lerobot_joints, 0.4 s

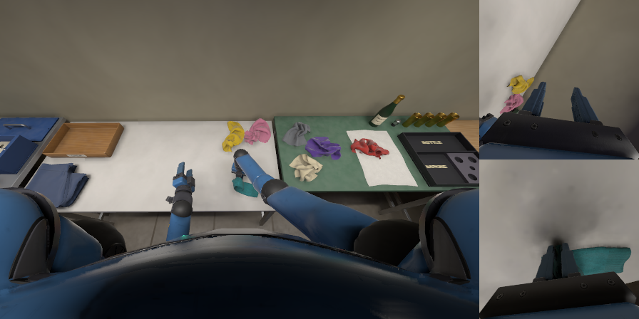R joints -25 30 36 4 -71 -142, 500 -1 25, -10 3 -99, -24 -97 0, 15. L joints 3 -32 117 -33 -14 -35, 446 263 254, 95 18 -27, 19 39 90, 50. Torso joints 841. Base. Head 0 60. Camera 97 0 950, 50 0 -87, 0 -100 0
{"right_j1.pos": -25.2, "right_j2.pos": 30.2, "right_j3.pos": 35.8, "right_j4.pos": 4.1, "right_j5.pos": -70.6, "right_j6.pos": -142.2, "right_grip.pos": 16, "left_j1.pos": 2.9, "left_j2.pos": -31.6, "left_j3.pos": 117.2, "left_j4.pos": -33.2, "left_j5.pos": -13.7, "left_j6.pos": -35.1, "left_grip.pos": 53, "t1.pos": 841.2, "forward.pos": 0.0, "left.pos": 0.0, "turn_left.pos": 0.0, "pan.pos": 0.0, "tilt.pos": 60.0}

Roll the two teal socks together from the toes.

{"right_j1.pos": -25.2, "right_j2.pos": 30.4, "right_j3.pos": 35.1, "right_j4.pos": 4.1, "right_j5.pos": -70.1, "right_j6.pos": -142.3, "right_grip.pos": 10, "left_j1.pos": 3.3, "left_j2.pos": -30.2, "left_j3.pos": 117.2, "left_j4.pos": -28.2, "left_j5.pos": -19.4, "left_j6.pos": -25.7, "left_grip.pos": 53, "t1.pos": 841.1, "forward.pos": 0.0, "left.pos": -0.1, "turn_left.pos": 0.0, "pan.pos": 0.0, "tilt.pos": 60.0}
